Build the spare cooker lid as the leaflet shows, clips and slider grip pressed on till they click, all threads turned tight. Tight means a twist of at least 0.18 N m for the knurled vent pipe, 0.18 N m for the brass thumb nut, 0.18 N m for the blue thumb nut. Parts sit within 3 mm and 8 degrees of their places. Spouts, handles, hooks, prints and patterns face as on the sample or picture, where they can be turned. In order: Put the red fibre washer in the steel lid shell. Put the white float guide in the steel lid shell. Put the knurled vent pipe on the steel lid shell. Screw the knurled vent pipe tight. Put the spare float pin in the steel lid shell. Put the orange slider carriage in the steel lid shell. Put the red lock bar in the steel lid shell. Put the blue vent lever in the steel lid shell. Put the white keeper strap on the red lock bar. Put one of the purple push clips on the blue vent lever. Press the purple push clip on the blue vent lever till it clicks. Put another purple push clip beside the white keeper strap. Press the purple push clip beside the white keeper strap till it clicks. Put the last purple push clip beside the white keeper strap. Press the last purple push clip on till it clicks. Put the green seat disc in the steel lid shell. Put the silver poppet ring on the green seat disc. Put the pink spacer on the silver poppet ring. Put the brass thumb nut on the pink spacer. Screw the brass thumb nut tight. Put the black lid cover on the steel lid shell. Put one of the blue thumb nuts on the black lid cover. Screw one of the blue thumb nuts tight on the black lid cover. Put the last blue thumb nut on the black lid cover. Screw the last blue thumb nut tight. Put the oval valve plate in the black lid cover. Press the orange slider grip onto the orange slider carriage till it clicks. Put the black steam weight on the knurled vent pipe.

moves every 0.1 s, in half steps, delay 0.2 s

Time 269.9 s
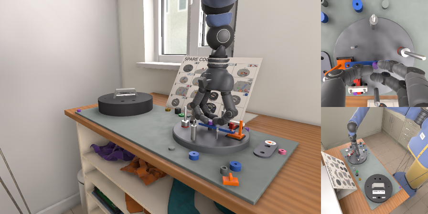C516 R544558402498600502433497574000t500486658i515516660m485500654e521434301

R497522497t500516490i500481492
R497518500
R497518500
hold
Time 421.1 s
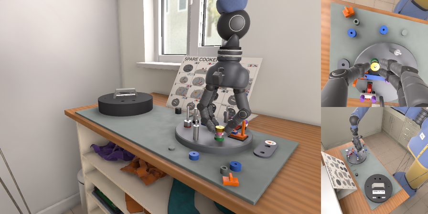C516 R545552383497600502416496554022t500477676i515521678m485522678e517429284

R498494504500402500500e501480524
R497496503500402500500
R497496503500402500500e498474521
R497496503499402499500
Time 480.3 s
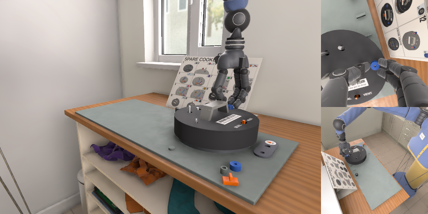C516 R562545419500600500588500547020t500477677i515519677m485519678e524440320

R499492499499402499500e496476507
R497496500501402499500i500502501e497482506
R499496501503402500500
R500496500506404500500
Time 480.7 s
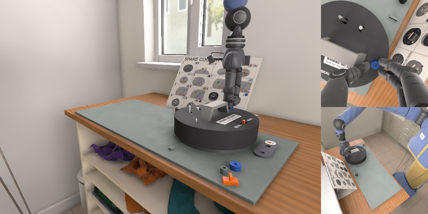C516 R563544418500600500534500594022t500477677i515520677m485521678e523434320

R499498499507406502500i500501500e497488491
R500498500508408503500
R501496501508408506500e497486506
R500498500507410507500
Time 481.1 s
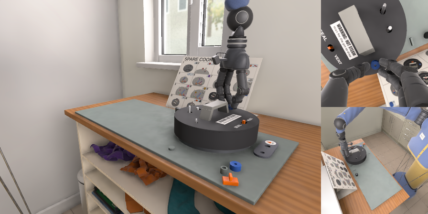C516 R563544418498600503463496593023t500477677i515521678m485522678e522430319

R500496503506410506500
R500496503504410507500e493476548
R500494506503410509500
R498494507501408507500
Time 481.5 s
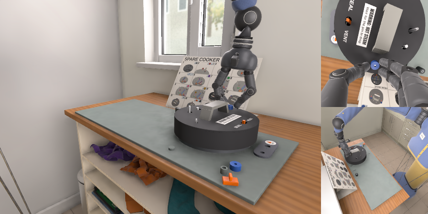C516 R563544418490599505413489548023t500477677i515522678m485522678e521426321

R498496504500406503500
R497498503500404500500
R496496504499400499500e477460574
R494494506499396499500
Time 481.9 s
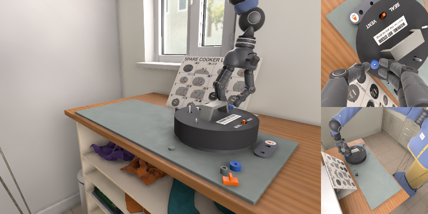C516 R564544419484599497403484481023t500477677i515522678m485522678e519419334

R491496505499392499500
R491498503500390500500
R494496503501388499500e472454540
R493498501504386499500
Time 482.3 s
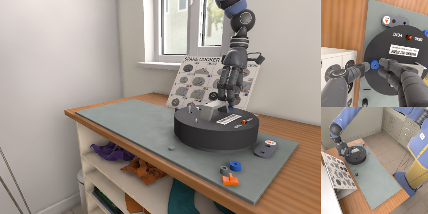C516 R563544420490599487444484419023t500477677i515522678m485522678e514409347

R492498500507388499500
R492500497510392502500
R494502497510396505500e502490465
R497506497508402506500e512508458
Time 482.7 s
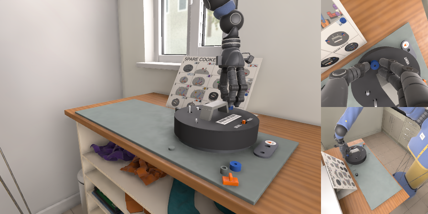C516 R563544420503599487524486404023t500476677i515522678m485522678e508398351

R497506497507406507500e515514464
R497502500506434506500
R496500501503472503500
hold
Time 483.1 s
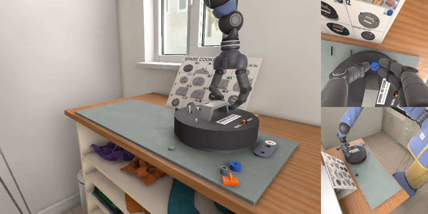C516 R562545419505600496584494446023t500476677i515522678m485522678e508396343

R496496501
Rt500502500i500499500m500499500
R497496500499518499500t500505500i500496500m500496500e514526492
R499498501499540496500
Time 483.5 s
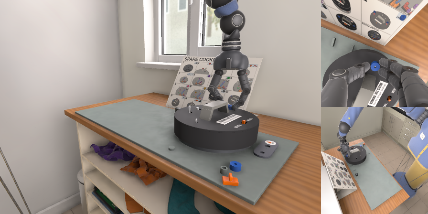C516 R562546419504600498590496456023t500477677i515522678m485522678e508396342

R499500501496566496500t500505500i500496500m500496500
R498498504493590493500t500499500i500495500m500496500
R500498506490604493500t500499500i500501500m500499500
R500498506490610495500t500504498i500497499m500498499
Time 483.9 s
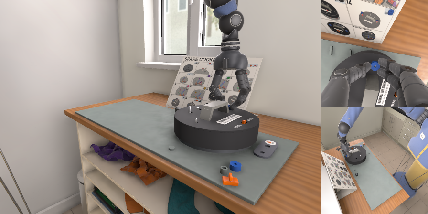C516 R562546419505600496574493433016t500480677i515519678m485518678e511400341

R501498504490614498500t500509497i500495498m500496498
R503498500492616500500t500511496i500492497m500493497e516556523
R501496499496614501500
R500496497497610500500t500509497
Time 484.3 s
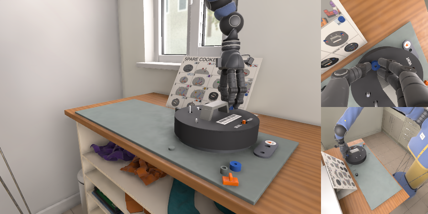C516 R563545420500599486502486401015t500481676i515518678m485518678e514409345

R500496494499608501500
R499496496500606500500
R499498496500602500500e518546455
R497498497501598499500
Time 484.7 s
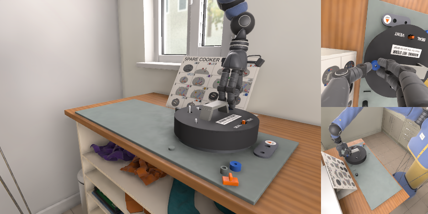C516 R564545419488599489428484432013t500482676i515517678m485517677e518420341

R494498497500594497500
R494498497499590496500
R494498497499588493500e508530454
R494498500499590493500
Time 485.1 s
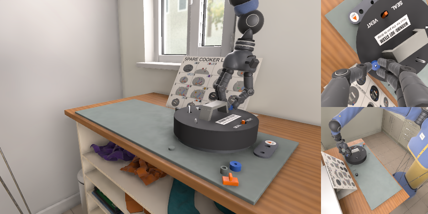C516 R564545419485599500401485498012t500482676i515517678m485517677e522428328

R494498500496590493500
R493498501495590491500
R494498503493592493500e504524493
R494500503493592496500
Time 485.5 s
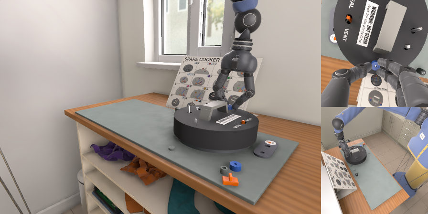C516 R563545418492600505421491560012t500482676i515517677m485517677e523434319

R494500503492592497500e502514514
R496498504493594498500
R496498504493594498500
R497498503494594500500
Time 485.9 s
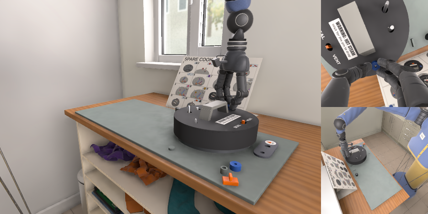C516 R563546418499600503477497597012t500482677i515517677m485516677e524437318

R496498501499596501500t500510496i500495499m500496499e504522513
R496498501500594500500
R497498500500592500500e501508504
R499500501500590500500
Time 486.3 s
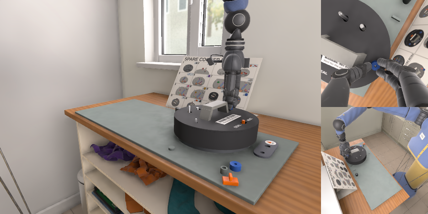C516 R562545419500600500547500588012t500481677i515516677m485516677e524442319

R497498503500590500500
R497498503500592500500e503520506
R497500503500580500500
R496500501500544500500
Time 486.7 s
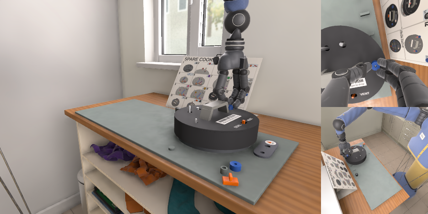C516 R562545419500600500592500540012t500482677i515516677m485516677e525444319

R496498501
hold
hold
R497498500500492500500t500506498i500497499m500498500e498486507
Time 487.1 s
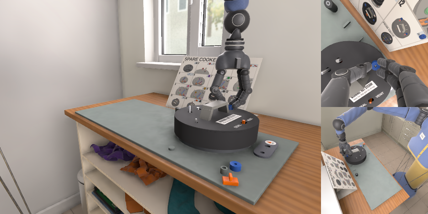C516 R562545419500600500600500503012t500482677i515517677m485516677e525446319

R499498501500482500500t500501500i500499500m500499500e497472511
R499496501499470501500t500499500i500501500m500501500
R499494501499456501500t500498500i500503500m500503500
R497492500500432500500t500497499i500504500m500504500
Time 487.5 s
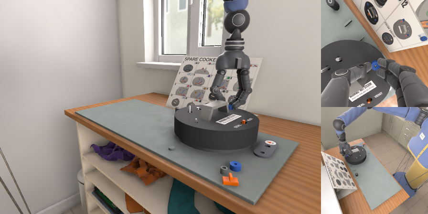C516 R562545419500600500600500509013t500481677i515517678m485516677e524442319

R497490500500412500500
R499490499500402500500t500498500e497480508
R499490501500400500500e496476507
R497492500500400500500m500501500e496476507
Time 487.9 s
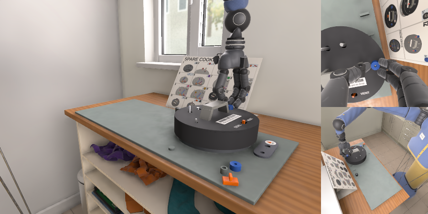C516 R562545419499600500584501554019t500478676i515520678m485520677e524439320

R497494500501402499500i500501500m500501501
R500498500501402499500
R501498499504404499500m500501501e497486497
R500496500507406502500
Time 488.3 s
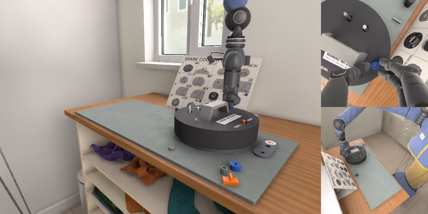C516 R563544419500600500524500597022t500477677i515521678m485521677e523433321

R499496499508406503500
R500496500508408503500e497486500
R500496503508408506500
R500496503507410507500
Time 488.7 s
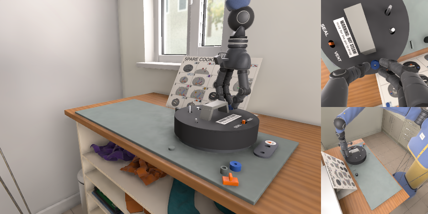C516 R563544418497600504455495589022t500477677i515522678m485522678e522430319

R500496503504410507500e495482538
R500496503503410506500
R500494506501410507500
R497496506500408506500e487470579
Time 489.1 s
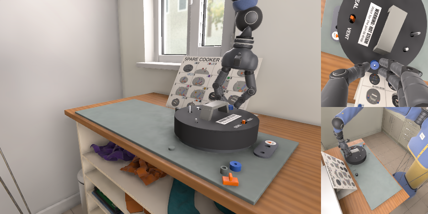C516 R564544419489599505409488540022t500477677i515522678m485522678e521425323

R497496506500404503500
R496496504499402501500
R494496506499398499500
R494498506500394497500e474458566
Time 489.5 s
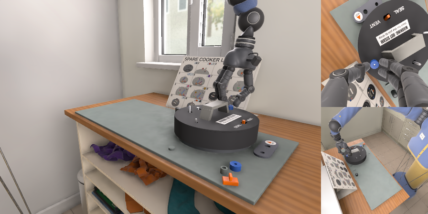C516 R564544419484599496405484473022t500477677i515522678m485522678e518418337

R493496504499390499500
R491496503499388499500
R493496501503388500500
R493496498507388499500
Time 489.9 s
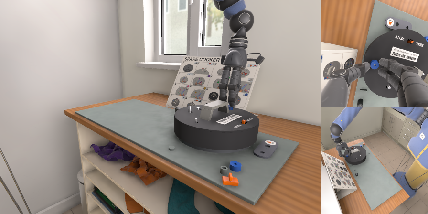C516 R563543420492599486453484413022t500477677i515522678m485522678e512407350

R493500496508390500500
R493502496510394505500e496482473
R494504500508398506500e507500463
R496508498508404506500e512510461
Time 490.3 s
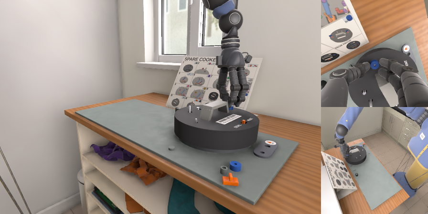C516 R563544420504599488533487407022t500477677i515522678m485522678e507397350

R497506500507418507500e512512469
R499502499504452504500
hold
Rt500499500
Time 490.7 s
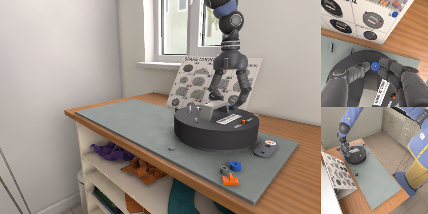C516 R562546420504600497587495450022t500477677i515522678m485522678e508396343

hold
hold
R496496501499524499500t500505500i500496500m500495500e514526495
R497496503496550496500t500505500
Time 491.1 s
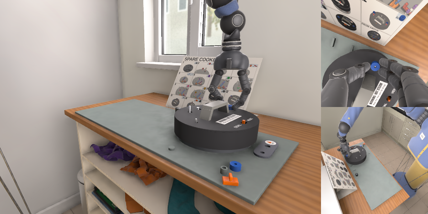C516 R562546419504600498590496456022t500477676i515522678m485522678e509396342

R499498501494576494500t500505500m500495500
R498496504493594493500t500499500i500496500m500494500
R500498506490606493500t500502499i500499500m500498499
R501498504489612497500t500506498i500497499m500496498
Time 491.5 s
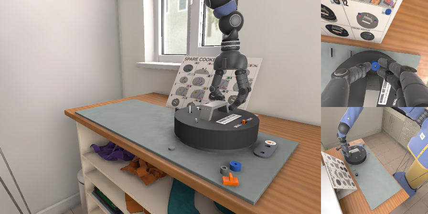C516 R562546420505600494570493429016t500480677i515519678m485518679e511400342

R501498504490614498500t500510496i500495498m500494497
R503498500494614500500t500510496i500494497m500493497e518554519
R501498499497612500500t500510497i500494498
R502496496497610500500i500494498m500493498
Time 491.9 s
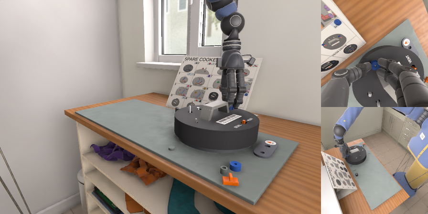C516 R563545420499599485496485401014t500481676i515518678m485517678e514410346

R500496494499608501500
R499498496500606500500
R499498496500602500500
R496498496501596499500e516540447
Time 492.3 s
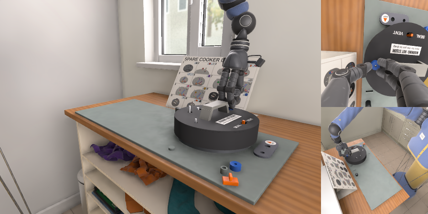C516 R564545420487599490425484436012t500482676i515517677m485516678e518420341

R494498497500592497500
R493498498500590494500t500507497i500496499m500494498
R494498500499588493500
R494498500497588491500
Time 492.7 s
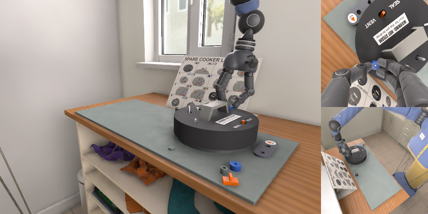C516 R564545419485599500401485503012t500482677i515516677m485516678e522428328

R494500500495590491500e505528473
R493500501493590493500
R494500503494592494500e504522499
R494500503493592496500
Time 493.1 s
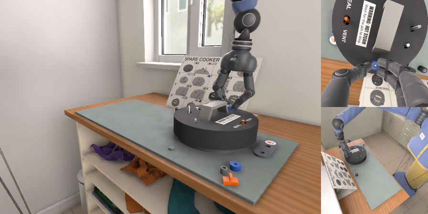C516 R563545418493600505424491564012t500482677i515516677m485516678e523435318

R494500503492592497500t500509496
R496500504493594498500e504518521
R496500504494594500500
R497500503496594501500
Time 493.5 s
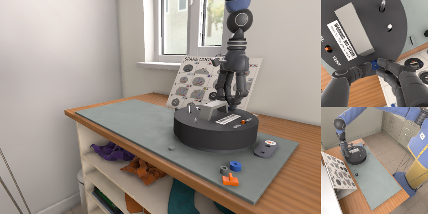C516 R563545418499600502482498598012t500481677i515516677m485515678e524438318

R497500503497596500500t500508497i500499500m500497499e503522509
R497500503499594499500e501510507
R497500503500590500500e501508507
R497500503500588500500
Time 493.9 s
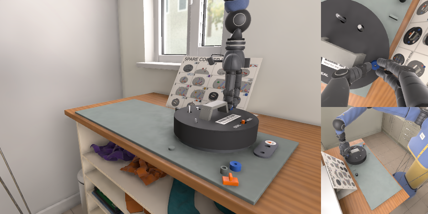C516 R563545419500600500551500586011t500481676i515516677m485515677e524442320

R497500503500590500500t500506498i500500501m500499500
R497500503500594500500e503518506
R497500503500570500500
R497500503500532500500
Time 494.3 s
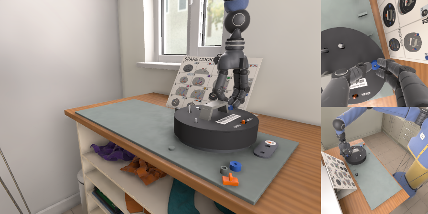C516 R562545419500600500594500535012t500481676i515516677m485515678e525444319

hold
hold
R497496500500500500500
hold
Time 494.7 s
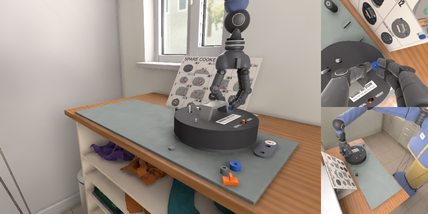C516 R562545419500600500600500503012t500481677i515516677m485515678e525445319

hold
hold
R497496500500500500500
hold
Ri500498499m500497499
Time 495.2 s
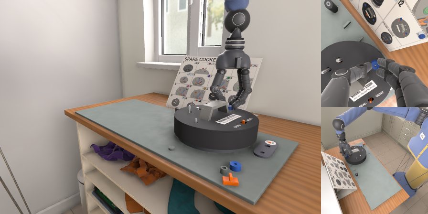C516 R562545419500600500600500503011t500482676i515516678m485516678e525445319

hold
Rt500504499
R497500503500494500500t500502500i500499500m500499500
R497502503500484500500t500499500i500501500m500501500e500492511
R497500503500472500500t500498500i500502500m500502500e497476508
R499498501499460499500t500497500i500503500m500504500
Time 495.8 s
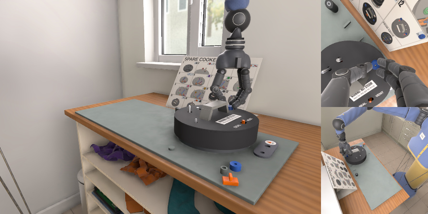C516 R562545419499600500600501504011t500483676i515516678m485515678e525445319

R499494501499440499500t500496500i500505500m500505500
R497492500500420500500t500496500i500504500
R496490498500408500500m500503500
R497490497500404500500m500502500
